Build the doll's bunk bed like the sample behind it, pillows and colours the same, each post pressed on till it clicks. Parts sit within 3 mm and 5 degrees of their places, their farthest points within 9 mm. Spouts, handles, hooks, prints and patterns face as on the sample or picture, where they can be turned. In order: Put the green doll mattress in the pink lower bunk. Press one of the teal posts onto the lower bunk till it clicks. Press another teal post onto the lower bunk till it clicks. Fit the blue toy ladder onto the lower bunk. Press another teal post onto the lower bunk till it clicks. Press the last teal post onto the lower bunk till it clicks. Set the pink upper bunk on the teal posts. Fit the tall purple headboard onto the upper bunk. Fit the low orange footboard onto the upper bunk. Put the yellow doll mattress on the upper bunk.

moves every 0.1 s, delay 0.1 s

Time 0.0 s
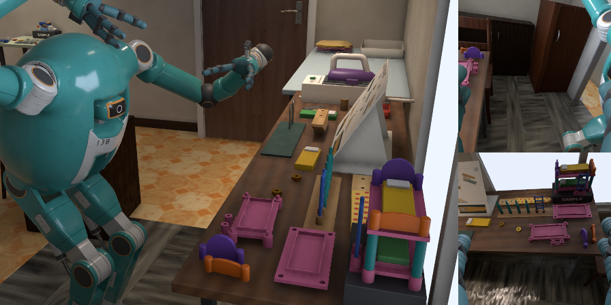C522 R444535527585551489483508402126t500425646i512574647m488574647e349543488 L497581618449515415414489550126t500575645i512426647m488426647e479619701

hold
R499496500 L500496500
R498488501500500499500e496489502 L499487500500500499500e500492494
R498480501e494479502 L499479501e498484491
R499477501e493473503 L499477500e496479493
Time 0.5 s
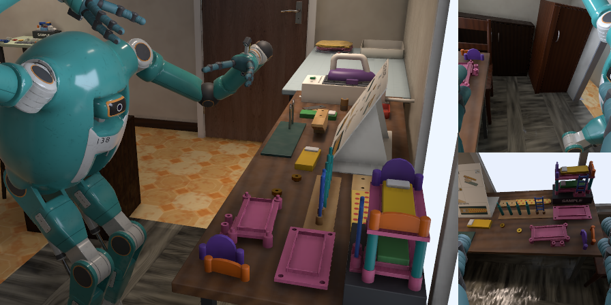C522 R444531527586550489483508402126t500425646i512574647m488574647e347541489 L497577618449515415414490550126t500575645i512426647m488426647e479618700

R501483500e492475504 L500484500e495482495
R503492499500500501500e494483503 L501493499500500501500e496489496
R503499499 L502501499e497498498
hold
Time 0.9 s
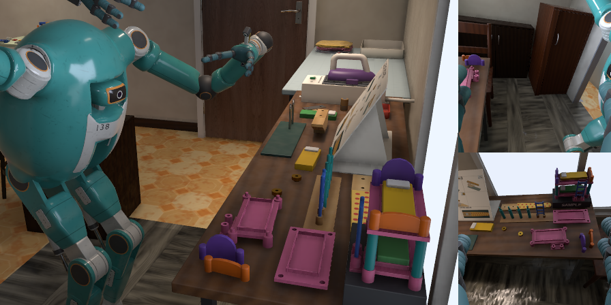C522 R444525527585551489483507402126t500425646i512574647m488574647e344530491 L497572618449514415414489550126t500575645i512426647m488426647e477610698

R500500500
hold
hold
B503501501
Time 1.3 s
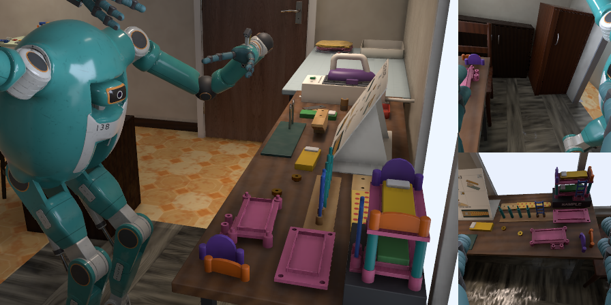C522 R444525527585551489483508402126t500425646i512574647m488574647e344531491 L498572618449515415414489550126t500575645i512426647m488426647e477610697

B512503505
B525506511
B538509516
B549512520
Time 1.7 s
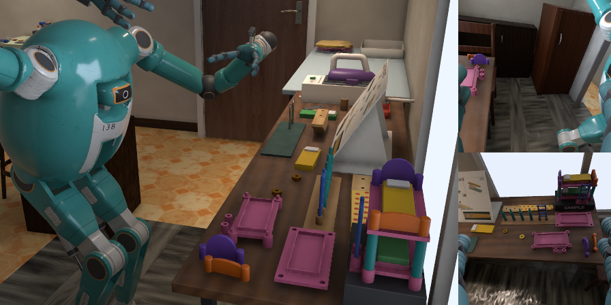C522 R456525527586550491485508401126t500425646i512574647m488574647e358531488 L506571620451515414413489548126t500575645i512426647m488426647e485610699

B557514523
B560515525
B559514525
B554513523
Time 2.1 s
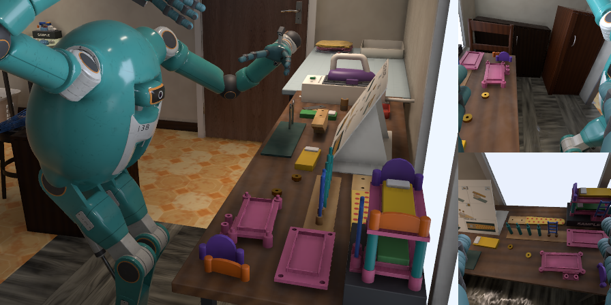C522 R489525529586551497493508401126t500425646i512574647m488574647e393531483 L533572625458515411410489541126t500575645i512426647m488426647e504610702

B546512520
B536509515
L497499501500500500500 B523505510
B509502504
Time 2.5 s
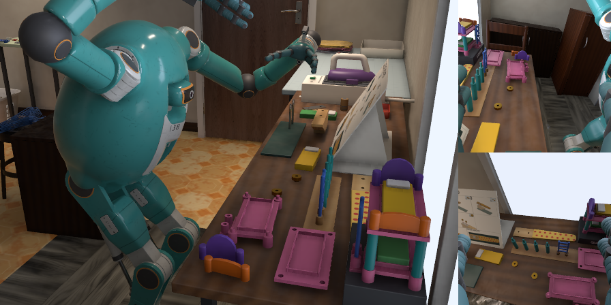C522 R511526532586551501497507400126t500425646i512574647m488574647e416530481 L550572630462514409408489537126t500575645i512426647m488426647e517610705

hold
hold
hold
hold
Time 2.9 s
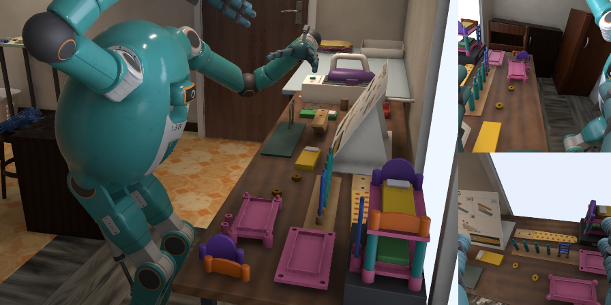C522 R509525532586551502497507400126t500425646i512574647m488574647e416530481 L548571630462515409408489537126t500575645i512426647m488426647e517610706

hold
hold
hold
L503498506503500502500t500492500i500509500m500509500
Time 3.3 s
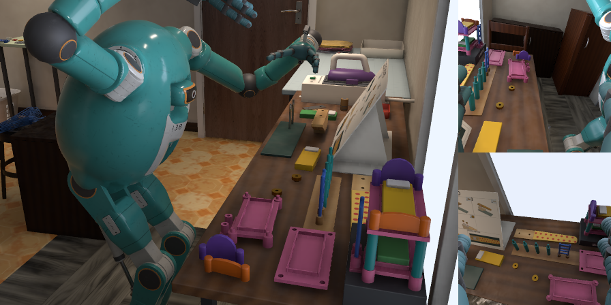C522 R510525532586551502497508400126t500425646i512574647m488574647e416531481 L549572630462515409408489537126t500575645i512426647m488426647e517610706

L506497513507499503500t500488500i500512500m500512500
L510497521512498505500t500489500i500511500m500511500
L512499526515497507500t500491500i500511500m500511500
L513502529516496508500t500493500i500511500m500511500
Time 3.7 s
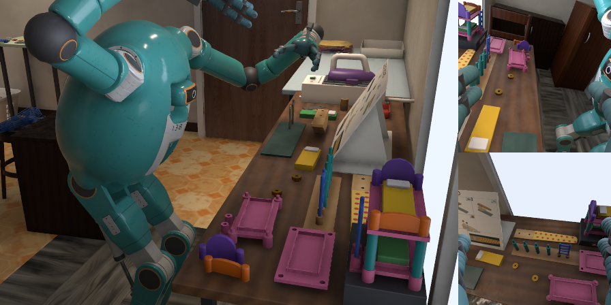C522 R510525532586551502497508400126t500425646i512574647m488574647e417531481 L553571638463526411408477531104t500562646i512440647m488440647e519602711

L514507530517496507500t500494500i500511500m500511500
L514510530517495507500t500494500i500511500m500511500e498468522
L513512529517494507500t500494500i500504500m500504500e496467523
L512514528517494506500t500493500i500504500m500504500e495466522
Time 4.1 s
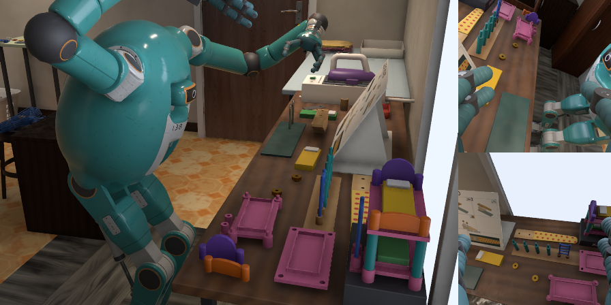C522 R510525532586551502497508400126t500425646i512574647m488574647e417530481 L559575651466544417410461516084t500554646i512453647m488453647e518589720

L512515527517493506500i500499500m500499500e496469517
L513514527517493506500t500493500i500509499m500509499e495469514
L513515527516492506500t500500499i500502500m500502500e496473510
L512516527516491505500t500498500i500502500m500502500e497477508
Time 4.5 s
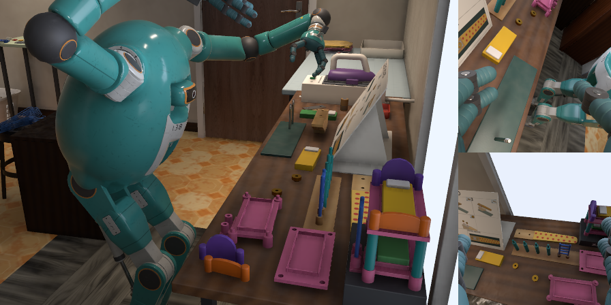C522 R510525532586551502497508400126t500425646i512574647m488574647e417531481 L564582663469560426413450496073t500547646i512457647m488457647e517577726

L512516527517491505500t500499500i500498500m500498500e497478506
L512517527517491504500t500498500e498481504
L512516526516490504500
L512516526515489503500
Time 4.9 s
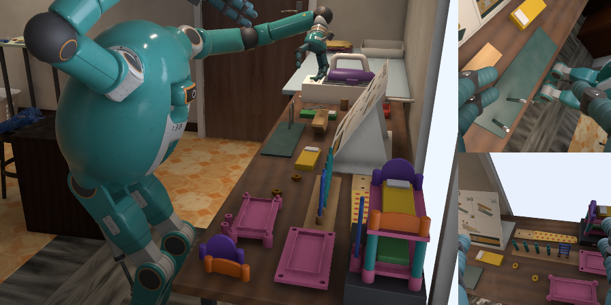C522 R510525532586551502497507400126t500425646i512574647m488574647e417530481 L570589675474575438419449472074t500546646i512456647m488456647e516569728

L513517526515489503500
L512516527516489502500
L512517526516488502500
L512517526515488502500
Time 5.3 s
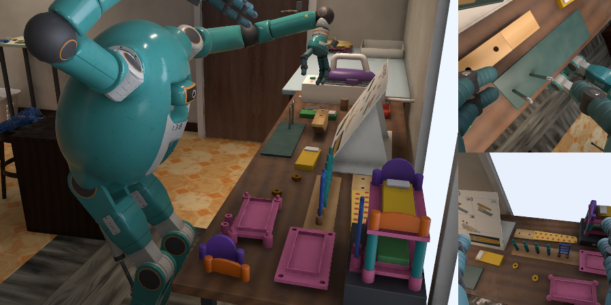C522 R510525532586551502497508400126t500425646i512574647m488574647e417530481 L575597686481586453428455447074t500546646i512455647m488455647e516566728

L512518525514488501500
L512518525514488500500
L511519524515487500500
L511520524514486499500
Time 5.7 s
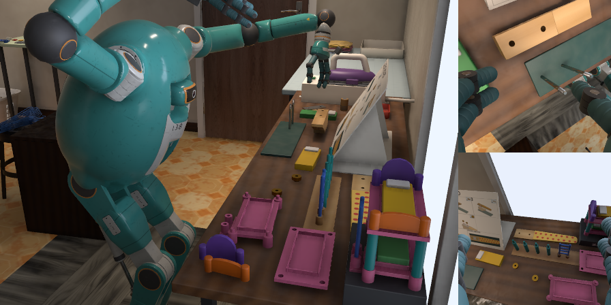C522 R510525532586551502497508400126t500425646i512574647m488574647e417530481 L581605698487594469441467426074t500546646i512455647m488455647e516566728

L510522523514487498500
L510523522514487498500
L510524521513486497500
L509525519512486497500
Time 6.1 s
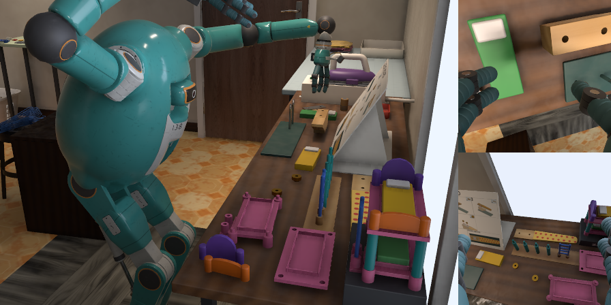C522 R510525532586551502497508400126t500425646i512574647m488574647e417530481 L586615708494599486457485411074t500546646i512455647m488455647e516567728

L507524517511487497500
L505520512509490497500
L504514508507494497500
L502507504
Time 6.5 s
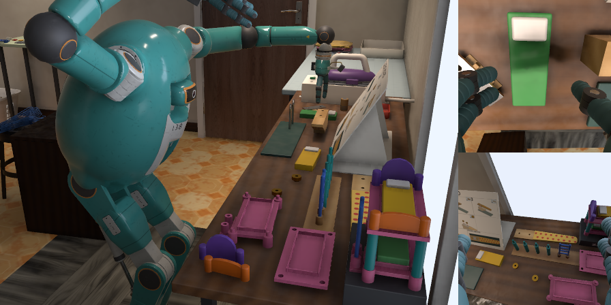C522 R510525532586551502497508400126t500425646i512574647m488574647e417530481 L588623714500600499471499404074t500546646i512455647m488455647e515569729

L500502502501499500500
hold
L500500500
L501501499
L501508498
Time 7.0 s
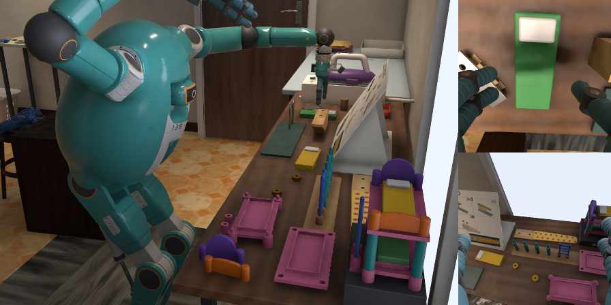C522 R510525532586551502497507400126t500425646i512574647m488574647e417530481 L588624714500600500472500404074t500546646i512455647m488455647e515569728

L501516496
L500522497
L500522499
L500519500
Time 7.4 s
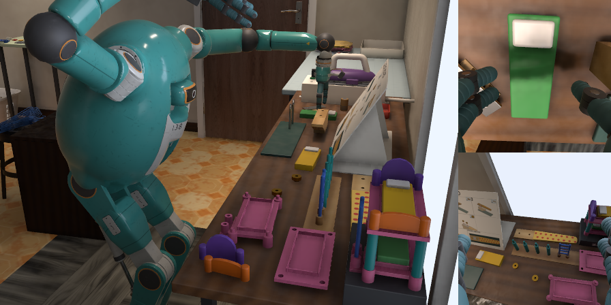C522 R510525532586551502497508400126t500425646i512574647m488574647e417530481 L589630713500600500472500404074t500546646i512455647m488455647e516571728

L499515500
L499508500
L500502500
hold
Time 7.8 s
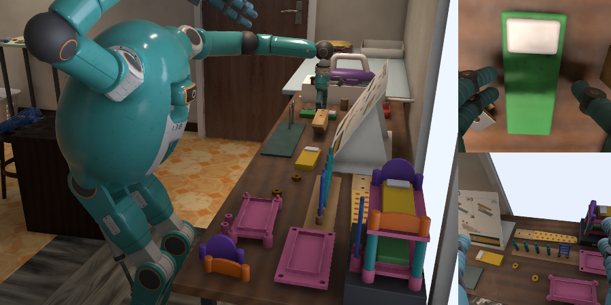C522 R510525532586551502497508400126t500425646i512574647m488574647e417530481 L589636713500600500472500404074t500546646i512455647m488455647e516574728

Lt500496500i500504500m500504500
Lt500488500i500512500m500512500
Li500512500m500512500
Lt500496500i500503500m500503500
Lt500482496i500514498m500514498
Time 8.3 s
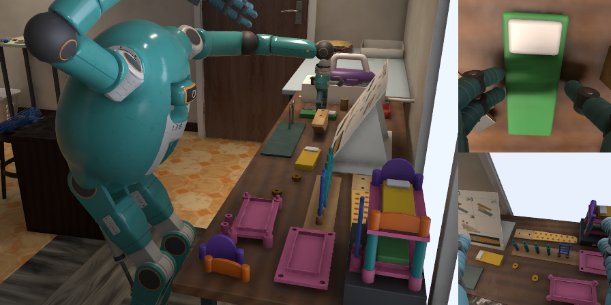C522 R510525532586551502497508400126t500425646i512574647m488574647e417530481 L589636713500600500472500404054t500536646i512465647m488465647e516574728

Lt500495499i500504499m500504499
Lt500491498i500508499m500508499
Lt500499500i500502500m500502500
L500501500t500496500i500504500m500504500
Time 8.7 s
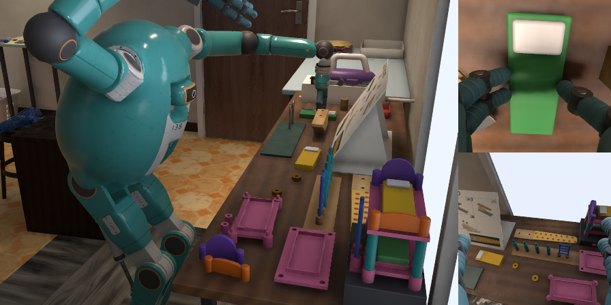C522 R510525532586551502497508400126t500425646i512574647m488574647e417530481 L589636713500600500472500404043t500530644i512469646m488470646e516574728

L500496500i500504500m500504500
L500488500t500495500
L500478500t500496499i500504499m500503499
L500471499t500506501i500496501m500496501
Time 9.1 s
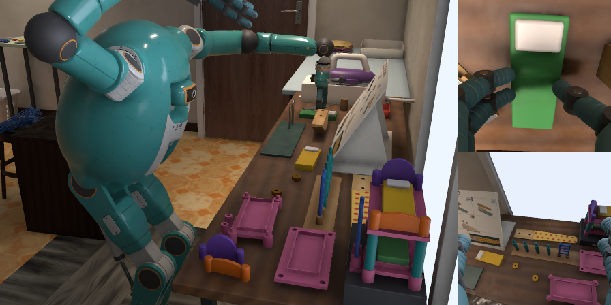C522 R510525532586551502497508400126t500425646i512574647m488574647e417530481 L589631713500600500472500404035t500525644i512473646m488473646e515572728

L501465499i500495501m500495501
L501475500
L500490501
hold
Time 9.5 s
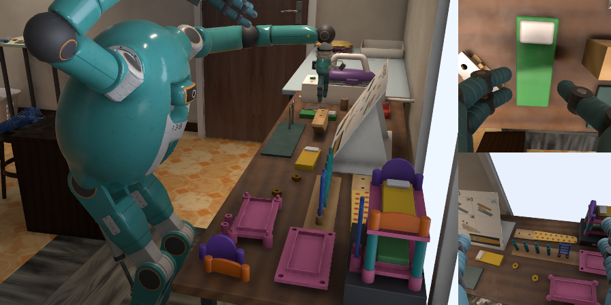C522 R510525532586551502497508400126t500425646i512574647m488574647e417530481 L589621713500600500472500404046t500532645i512469647m488469647e516568728

hold
L500500500t500502500i500498500m500498500
Lt500510500i500490500m500490500
Lt500514500i500486500m500486500
Lt500511500i500489500m500489500
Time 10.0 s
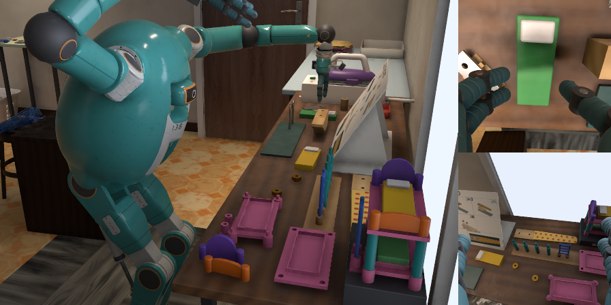C522 R510525532586551502497508400126t500425646i512574647m488574647e417530481 L589621713500600500472500404057t500538646i512464647m488464647e516568728

hold
hold
hold
hold
L499507500
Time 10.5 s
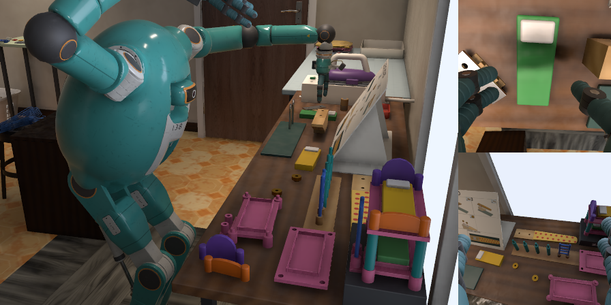C522 R510525532586551502497508400126t500425646i512574647m488574647e417530481 L589621713500600500472500404073t500546646i512455647m488455647e516568728

L498515499
L498523499
L499527499
L499526500
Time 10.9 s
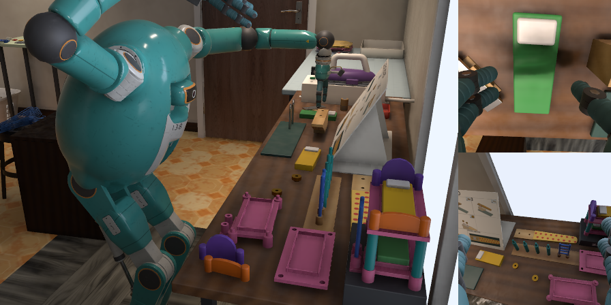C522 R510525532586551502497508400126t500425646i512574647m488574647e417530481 L588630713500600500472500404073t500546646i512455647m488455647e515571728

L500521500
L500516500
L500512500
L500507500
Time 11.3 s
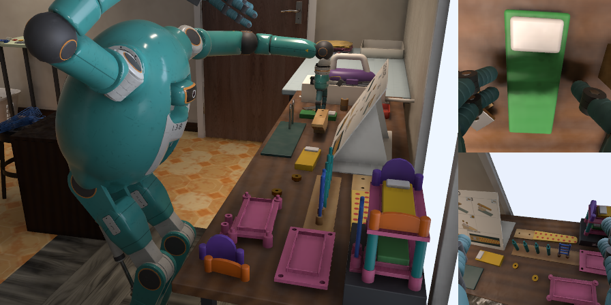C522 R510525532586551502497508400126t500425646i512574647m488574647e417530481 L588637713500600500472500404073t500546646i512455647m488455647e515574728

hold
hold
Lt500496500i500504500m500504500
Lt500488500i500512500m500512500
Lt500488500
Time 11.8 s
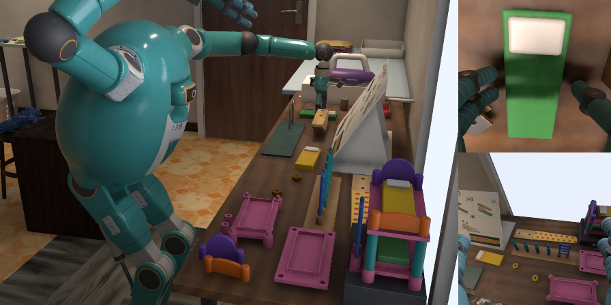C522 R510525532586551502497508400126t500425646i512574647m488574647e417530481 L588638713500600500472500404069t500544646i512457647m488457647e515574728

Lt500495499i500503499m500503499
Lt500481496i500514497m500514497
Lt500467488i500526493m500526493
L500499500t500458481i500535489m500535489
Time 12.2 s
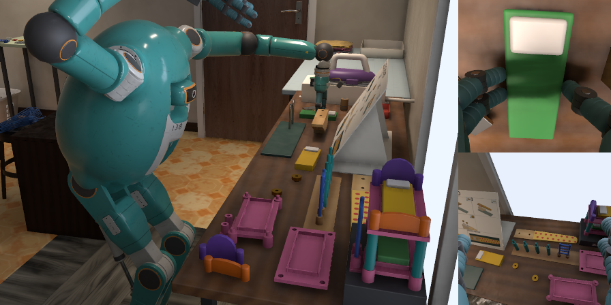C522 R510525532586551502497507400126t500425646i512574647m488574647e417530481 L588638713500600500472500404051t500534645i512466646m488466646e515574728

L500493500t500462483i500532490m500532490
L500486500t500465486i500531491m500531491
L500478500t500468488i500528492m500528492
L500471500t500470490i500526493m500527493
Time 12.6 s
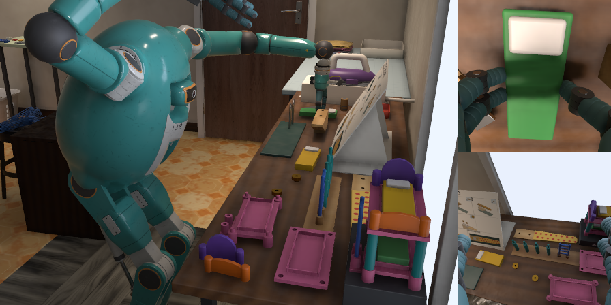C522 R510525532586551502497508400126t500425646i512574647m488574647e417530481 L588634713500600500472500404049t500532644i512466646m488466646e515572728

L501462500t500471491i500525494m500525494
L501457500t500472491
L501455499t500473491i500524494m500524494
L500457500
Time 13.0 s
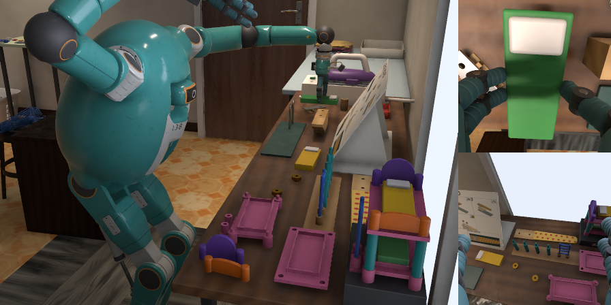C522 R510525532586551502497507400126t500425646i512574647m488574647e417530481 L588619713500600500472500404049t500533645i512466646m488466646e515567728

L500466500
L500477500t500474492i500523495m500523495
L500489500
L500496500
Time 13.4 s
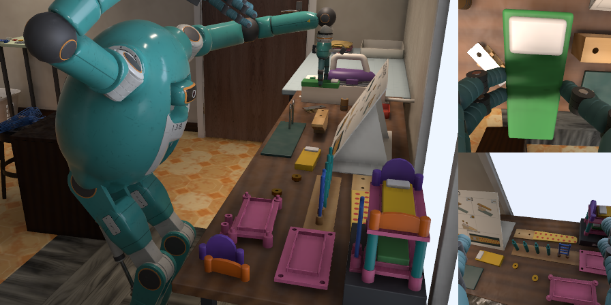C522 R510525532586551502497507400126t500425646i512574647m488574647e417530481 L588604713500600500472500404050t500533645i512466646m488466646e516561727

hold
hold
B500499500
B499496501
B497492502
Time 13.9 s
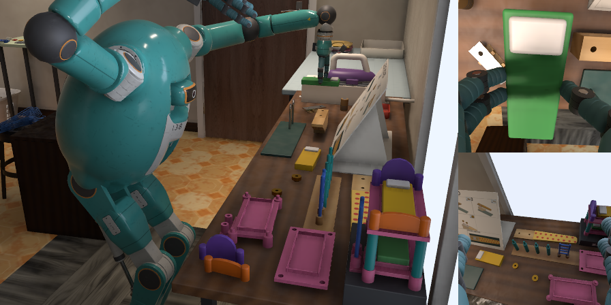C522 R510525532586551502497507400126t500425646i512574647m488574647e416530480 L588604713500600500472500404050t500533645i512466646m488466646e516561727

B495488503
B494484504
Lt500475493i500522495m500522495 B492481505
B491477506
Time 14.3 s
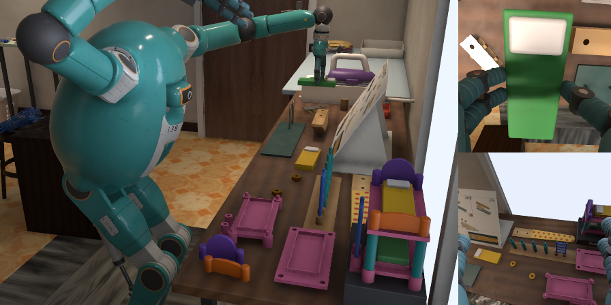C522 R507525527586551503499507400126t500425646i512574647m488574647e414530475 L582604709500600500473500404050t500533645i512466646m488466646e511561722

B490474507
B489471508
B488468508
B487466508
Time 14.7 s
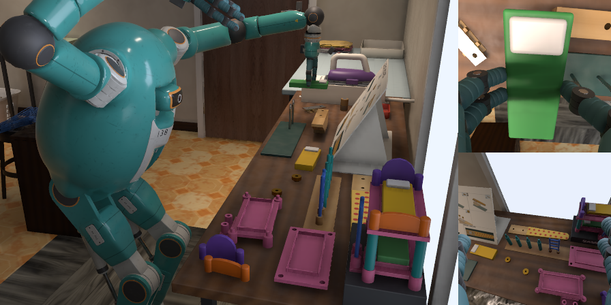C522 R501525518586551504501507400126t500425646i512574647m488574647e409530464 L572604702500600500475500403050t500533645i512466646m488466646e500561714

B487464509
B486463510
Lt500476493i500520495m500520495 B486462510
B485461510
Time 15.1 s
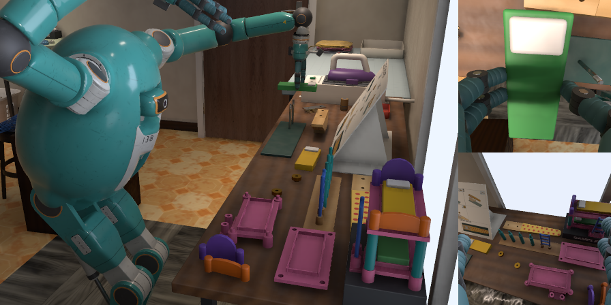C522 R494525506586551507504507400126t500425646i512574647m488574647e404530450 L560604692500600500478500403050t500533645i512466646m488466646e488561702

B485461510
Lt500475493i500521495m500521495 B486462510
B486463509
B486464509
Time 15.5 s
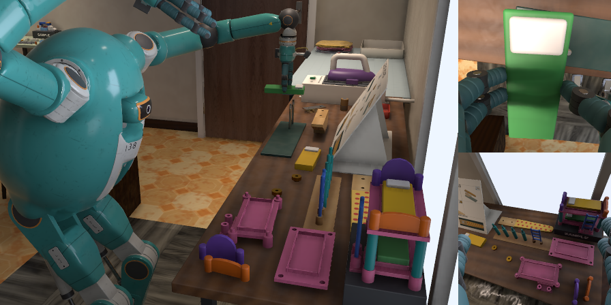C522 R487525494586551510507508401126t500425646i512574647m488574647e398530434 L547604681500600500481500402050t500533645i512466646m488466646e475561689

B487465509
B488468509
B489470508
L501501501 B490473507
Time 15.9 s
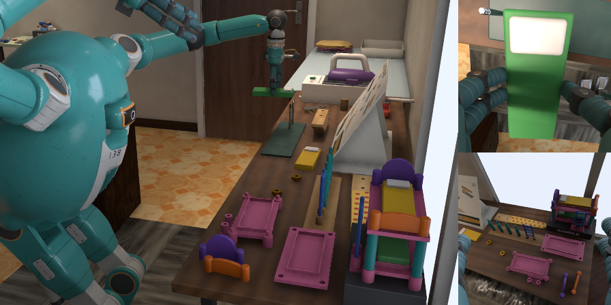C522 R481525483585551512509508401126t500425646i512574647m488574647e394530421 L537604672500600500483500401050t500533645i512466646m488466646e464561678

B491476506
B492480505
B494484504
B495488503
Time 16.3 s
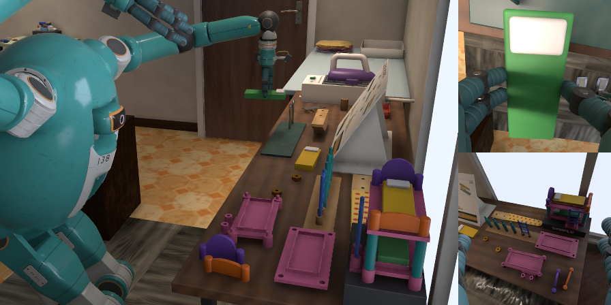C522 R477525476585551513511508401126t500425646i512574647m488574647e392530413 L530604666500600500485500401050t500533645i512466646m488466646e458561671

B497491502
hold
hold
hold
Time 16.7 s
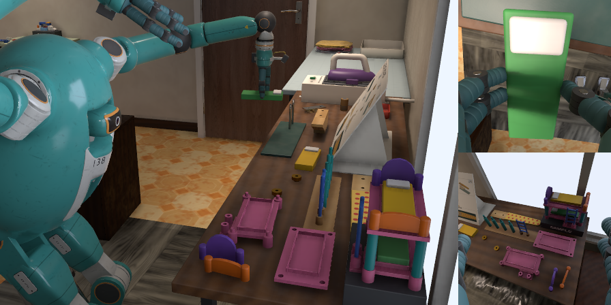C522 R476525474585551514511508401126t500425646i512574647m488574647e391530411 L529604664500600500485500401050t500533645i512466646m488466646e456561669

hold
hold
hold
hold
